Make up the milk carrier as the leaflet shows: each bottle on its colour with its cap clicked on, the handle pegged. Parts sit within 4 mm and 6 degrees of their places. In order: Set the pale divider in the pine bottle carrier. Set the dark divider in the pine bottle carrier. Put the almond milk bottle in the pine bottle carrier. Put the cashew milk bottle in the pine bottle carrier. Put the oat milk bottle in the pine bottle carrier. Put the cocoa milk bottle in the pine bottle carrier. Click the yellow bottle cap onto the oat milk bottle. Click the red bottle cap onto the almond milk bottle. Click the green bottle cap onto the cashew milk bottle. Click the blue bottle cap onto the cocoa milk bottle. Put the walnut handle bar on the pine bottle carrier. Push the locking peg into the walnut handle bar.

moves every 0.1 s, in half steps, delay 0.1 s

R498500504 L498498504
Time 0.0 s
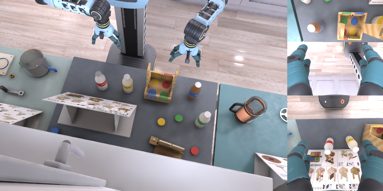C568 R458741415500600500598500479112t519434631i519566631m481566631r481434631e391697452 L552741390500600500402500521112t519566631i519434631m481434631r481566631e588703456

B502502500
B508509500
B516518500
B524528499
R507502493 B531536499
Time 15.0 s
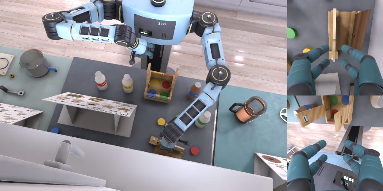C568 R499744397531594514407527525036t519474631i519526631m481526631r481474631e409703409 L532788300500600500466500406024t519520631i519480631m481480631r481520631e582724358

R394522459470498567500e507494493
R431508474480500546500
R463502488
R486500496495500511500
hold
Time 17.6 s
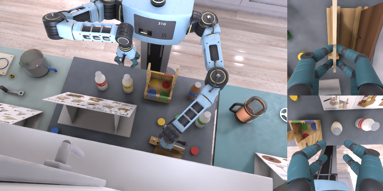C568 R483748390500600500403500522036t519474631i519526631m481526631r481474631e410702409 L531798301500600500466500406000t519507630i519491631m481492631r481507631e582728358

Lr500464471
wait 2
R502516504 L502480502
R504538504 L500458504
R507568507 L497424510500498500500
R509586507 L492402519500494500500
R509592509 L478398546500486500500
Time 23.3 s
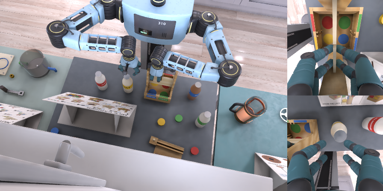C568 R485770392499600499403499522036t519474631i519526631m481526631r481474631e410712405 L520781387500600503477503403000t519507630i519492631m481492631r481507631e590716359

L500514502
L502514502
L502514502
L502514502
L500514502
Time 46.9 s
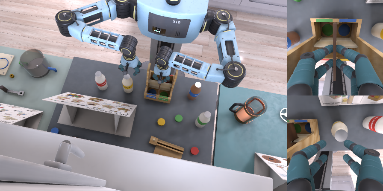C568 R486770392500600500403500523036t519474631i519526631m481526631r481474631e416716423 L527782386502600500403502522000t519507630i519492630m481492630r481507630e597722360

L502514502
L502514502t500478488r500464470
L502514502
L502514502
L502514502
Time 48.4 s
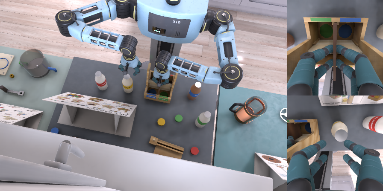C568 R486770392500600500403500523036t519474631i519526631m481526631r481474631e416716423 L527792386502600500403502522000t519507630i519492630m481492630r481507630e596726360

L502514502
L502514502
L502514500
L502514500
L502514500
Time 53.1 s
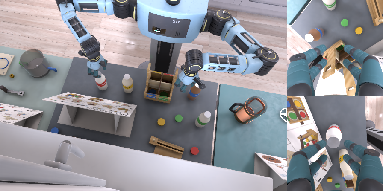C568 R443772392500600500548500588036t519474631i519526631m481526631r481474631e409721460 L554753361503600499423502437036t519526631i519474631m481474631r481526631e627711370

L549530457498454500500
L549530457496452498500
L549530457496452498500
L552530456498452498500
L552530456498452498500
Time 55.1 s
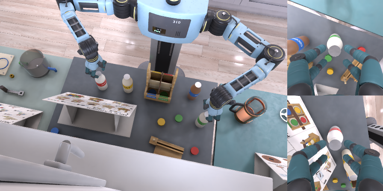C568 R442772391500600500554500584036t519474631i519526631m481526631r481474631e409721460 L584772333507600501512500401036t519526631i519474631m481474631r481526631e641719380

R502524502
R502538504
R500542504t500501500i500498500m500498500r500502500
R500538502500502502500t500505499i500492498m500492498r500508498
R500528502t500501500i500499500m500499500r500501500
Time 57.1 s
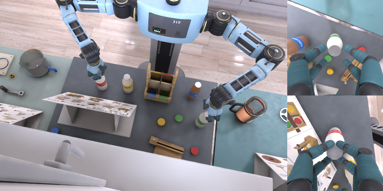C568 R442781392500600500555500583002t520491627i519510629m481510629r481488629e409722460 L584772333507600501512500401036t519526631i519474631m481474631r481526631e641719380

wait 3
R500496502
hold
hold
R502482502
R506466503
R515440508
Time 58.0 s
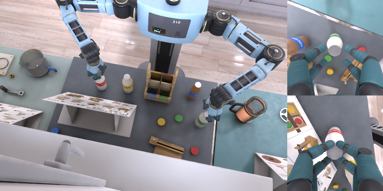C568 R442779392499600500555500583002t520491627i519510629m481510629r481488629e409722460 L584772333507600501512500401036t519526631i519474631m481474631r481526631e641719380

R527422511
R546402518
R562394521
R574390525e501474460
R578390525e500464448
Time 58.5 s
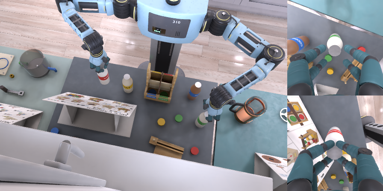C568 R451761395499600500555501583002t520491627i519510629m481510629r481488629e409719457 L584772333507600501512500401036t519526631i519474631m481474631r481526631e641719380

R580390526
R580390526
R582392524
R586396524500498498500
R594404523
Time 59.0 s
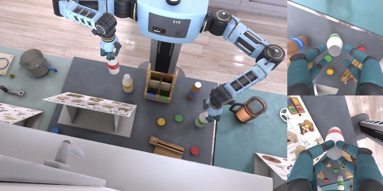C568 R467738399499600499555501583002t520491627i519510629m481510629r481488629e411709443 L584772333507600501512500401036t519526631i519474631m481474631r481526631e641719380

R602412522e542424416
R608418521e554418416
R613420519e564416421
R615424518e575416426
R617428516
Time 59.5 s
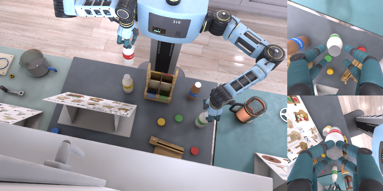C568 R489721403499600499555501584002t520491627i519510629m481510629r481488629e422692426 L584772333507600501512500401036t519526631i519474631m481474631r481526631e641719380

R621440512
R626458511
R628486507
R626514505
R611552501
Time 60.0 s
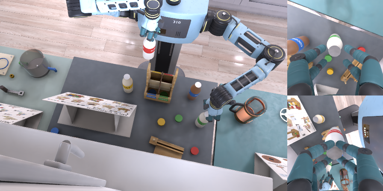C568 R512714404498600500555501584002t520491627i519510629m481510629r481488629e438680416 L584772333507600501512500401036t519526631i519474631m481474631r481526631e641719380

R593582499
R577604499
R567612498
R563610497
R559604497
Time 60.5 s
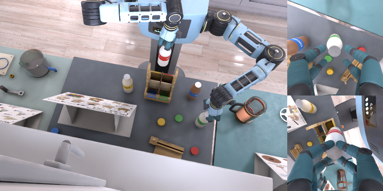C568 R532735403498600500555501584002t520492627i519509629m481510629r481488629e457679404 L584772333507600501512500401036t519526631i519474631m481474631r481526631e641719380

R546590489
R531576479
R512554467
R497536461
R490520465
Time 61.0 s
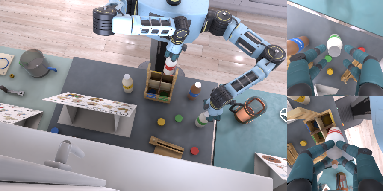C568 R539750399499600500554500584002t520492627i519509629m481510629r481488629e464683399 L584772333507600501512500401036t519526631i519474631m481474631r481526631e641719380

R489510473
hold
R496500496
hold
R498496502
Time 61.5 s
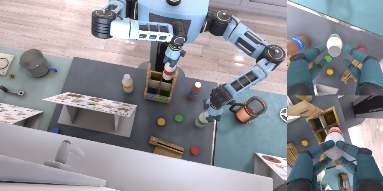C568 R537752394500600500555500584002t520492627i519509629m481510629r481488629e462685398 L584772333507600501512500401036t519526631i519474631m481474631r481526631e641719380

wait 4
R498498504
hold
hold
R498496504
hold
R498496504
hold
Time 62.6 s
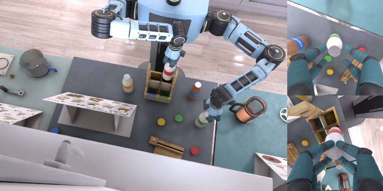C568 R537752394500600500555500584002t520492627i519509629m481510629r481488629e462685398 L584772333507600501512500401036t519526631i519474631m481474631r481526631e641719380

R498500500
R499506494
R501516492498500498500
R500524496
R500534500
R498544502
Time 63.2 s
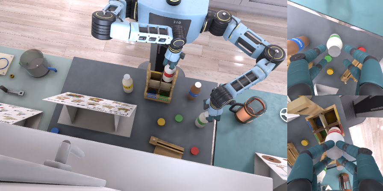C568 R537757393500600499555501584002t520492627i519509629m481510629r481488629e462687397 L584772333507600501512500401036t519526631i519474631m481474631r481526631e641719380

R498556504
R498566504
R498568504
R498566504
R498556502
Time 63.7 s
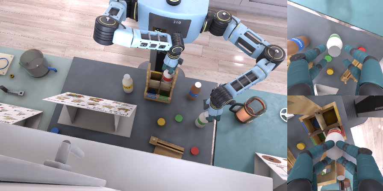C568 R537771393500600499554500584002t520492627i519509629m481510629r481488629e465691394 L584772333507600501512500401036t519526631i519474631m481474631r481526631e641719380

R500548504
R500536504
R500526504
R498516504
hold
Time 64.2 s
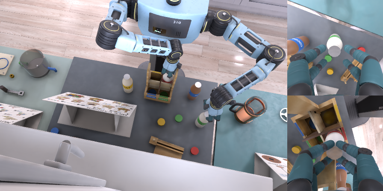C568 R537779393500600499554500584002t520492627i519509628m481510629r481488629e467695392 L584772333507600501512500401036t519526631i519474631m481474631r481526631e641719380

hold
hold
R498496502
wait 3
R500498502 L496510504
R500502502t499512494i500475484m500474484r500528483 L493522505
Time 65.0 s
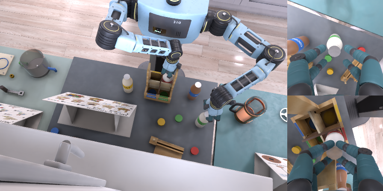C568 R537779393501600499554500584002t520492627i519509628m481510629r481488629e466695392 L584772333507600501512500401036t519526631i519474631m481474631r481526631e641719380

Rt499499500i500493496m500492496r500510495 L493536505
Rt499487504i500511502m500510502r500492501 L496542504500498500500t500497500i500503500m500503500r500497500
Rt499485504i500515503m500514503r500489502 L498538502t500495499i500508499m500508499r500492499
Rt499484504i500516503m500516503r500488502 L498530502t500498500i500503500m500503500r500498500
R498502502t499492501m500510501r500490501 Lt500494499i500509498m500509498r500490498
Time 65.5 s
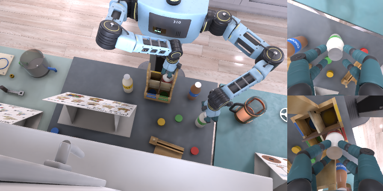C568 R537779393500600499554501584024t520479631i519519630m481519631r481480631e467695392 L583780334507600501512500401028t519522630i519478630m481478630r481522630e640722379

Rt499499500i500503500m500503500r500497500 L500506504t500501501i500498501m500499501r500502501
Li500498501m500498501
Lt500496501i500503501m500503501r500497501
Ri500499500m500499500r500501500 Lt500496499i500503499m500503499r500497499
Lt500488496i500518494m500518494r500482494
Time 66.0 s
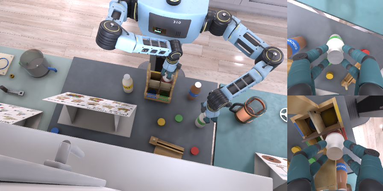C568 R537779393500600499554501584033t519475631i519525631m481525631r481475631e467695392 L583781334507600501513500401026t519521631i519479631m481479631r481521631e640722379

Rr500501500 Lt500495500i500504500m500504500r500496500
Lt500500501i500498501m500497501r500503501
Lt500493498i500511496m500511496r500488496
Lt500483491i500527485m500527485r500472485
hold
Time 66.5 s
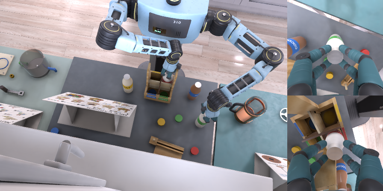C568 R537779393500600499555501584033t519475631i519524631m481524631r481476631e467695392 L583781334507600501513500401010t519513630i519487629m481487629r481513630e640722379

Li500524487m500524487r500475486
hold
Lt499487494
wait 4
L496496502
hold
hold
L498496504
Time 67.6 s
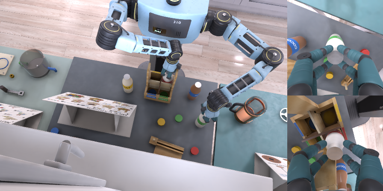C568 R537779393500600499555501584033t519475631i519524631m481524631r481476631e467695392 L583781334507600501513500401007t519511629i519488629m481489629r481512629e640722379

hold
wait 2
R498480504 L496482504
R498458504 L491468507
R500424504 L476448515t499486493i500525485m500525485r500474484
R498398504t500498500i500502500m500502500r500498500 L459438527t499488494i500523487m500523487r500476486
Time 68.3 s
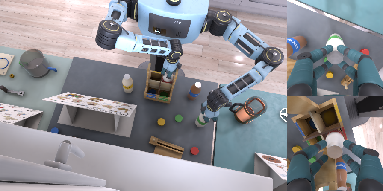C568 R537775393500600499555501584033t519475631i519524631m481524631r481476631e465693393 L582779334507600501513500401007t519511629i519488629m481489629r481512629e640721379

R496376504500498500500 L433432542t499485493i500527484m500527484r500472483
R486370502502496500500t500499500 L413434554t499482491i500530481m500530481r500469480
R452396498502482502500 L400438563t499480489i500533477m500533477r500466476
R412430494504470504500 L396442566e440472459
R380466490504458504500 L393446568500502502500i501532478e434470460
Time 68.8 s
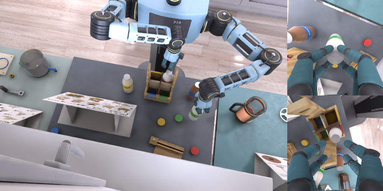C568 R535753393501600499552500585036t519474631i519526631m481526631r481474631e459686398 L569767342507600501513500401006t519511628i519489629m481489629r481512629e634718374

R364488490503454506500 L391446568m501532478e428466461
R358500489501452506500 L391446568
R360508492501452508500 L393446568
R368528490501452508500 L399448567
R376552491501456508500 L406452563
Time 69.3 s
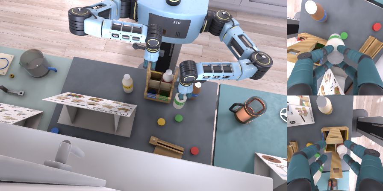C568 R506750390498600500519500598036t519474631i519526631m481526631r481474631e431695411 L545755357507600500512499401006t519511628i519489629m481490629r481512629e615710365

R392576493501462506500 L422464561
R408586495501468506500e442554551 L440478561
R428584498499474506500 L467494561
R444572497499478506500 L489504555
R462554500500484504500 L503510545
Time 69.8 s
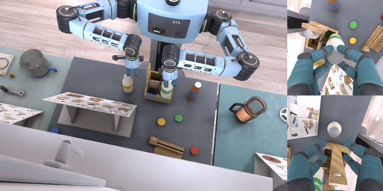C568 R485765388495600500494500600036t519474631i519526631m481526631r481474631e419706421 L531750369507600500512499401006t519511628i519489629m481490629r481512629e603706362

R472538499500488504500 L506508533
R484522500 L506504519
hold
hold
Li501532478m501532478r501466475
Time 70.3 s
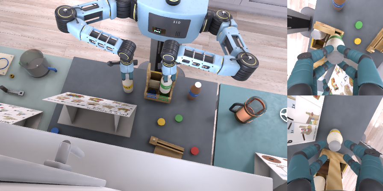C568 R480772387493600500488500599036t519474631i519526631m481526631r481474631e417709423 L532752374506600501512500401006t519511628i519489629m481490629r481512629e603707362

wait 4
R504498502 L502498502
L504498502
R504500500
R504500500
hold
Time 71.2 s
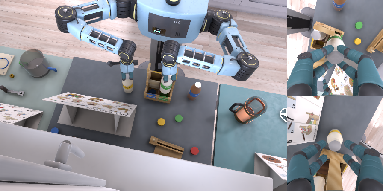C568 R480772387493600499488500599036t519474631i519526631m481526631r481474631e417709423 L532753374506600501512500401006t519511628i519489629m481489629r481512629e603707362

hold
hold
L505502509500500502500
L509510513
L509518513
L507526507500500502500
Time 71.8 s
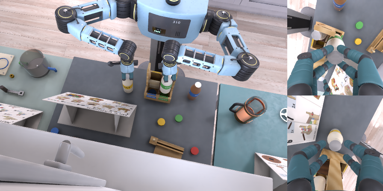C568 R480772387493600499488500599036t519474631i519526631m481526631r481474631e417709423 L533754375506600501512500401006t519511628i519489629m481489629r481512629e605708362

L504538502
L502552502t499481490i501532478m501532478r501466475
L502564502i501532478m501532478r501466475
L502570504i501532478m501532478r501466475
L502568502i501532478m501532478r501466475
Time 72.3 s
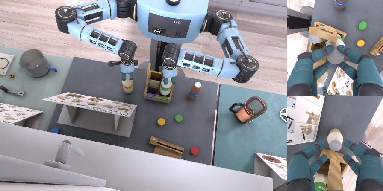C568 R480772387493600499488500599036t519474631i519526631m481526631r481474631e417709423 L533765376505600501512500401006t519511628i519489629m481489629r481512629e605713362

L502562504i501532478m501532478r501466475
L502550502i501532478m501532478r501466475
L502542502i501532478m501532478r501466475
L502530502i501532478m501532478r501466475
L502520502i501532478m501532478r501466475
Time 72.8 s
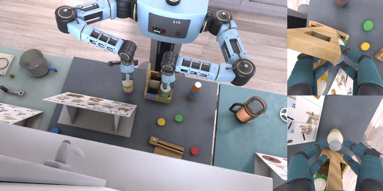C568 R480772387493600499488500599036t519474631i519526631m481526631r481474631e417709423 L533776376505600501512500401006t519511628i519489629m481489629r481512629e605718361

L502510502i501532478m501532478r501466475
Li502532478m501532478r501466475
Li502532478m502532478r501466475
L502500502i502532478m502532478r501466475
Li502532478m502532478r502466475
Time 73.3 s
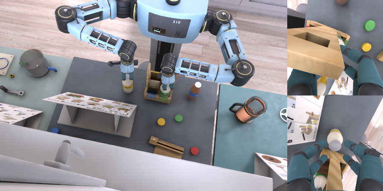C568 R480772387493600499488500599036t519474631i519526631m481526631r481474631e417709423 L533779376505600501512500401006t519511628i519489629m481489629r481512629e605720361

Li502532478m502532478r502466475
L502496502i502532478m502532478r502466475
Li502532478m502532478r502465475
Li502532478m502532478r502465475
Li502532478m502532478r502465475
R502502502 L502500502t499488495i501521489m501521489r501477487
R500514502 L502502502t500498499i500504498m500504498r500496498
R500528502 Lt500502500i500498500m500498500r500502500
R500540502 Lt500503500i500497500m500497500r500503500
R500542502500502500500t500502499i500498499m500497499r500502499 Lt500507500i500493500m500492500r500507500
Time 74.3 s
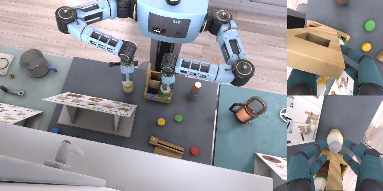C568 R480776387493600499488500599036t519474631i519526631m481526631r481474631e417711422 L533779376505600500512500401011t519514629i519487629m481487629r481515629e605720361

R502536502t500507498i500490497m500489497r500510497 Lt499510501i500489501m500489501r500509501
R502526502t500502500i500497500m500497500r500503500 Lt499510502i500488502m500488502r500510502
R502514502498500500500t500507498i500489497m500489497r500511497 Lt499505502i500493502m500494502r500506502
Rt500499501i500502501m500503501r500497501 Lt500501501i500498501m500498501r500502501
Rt500498501
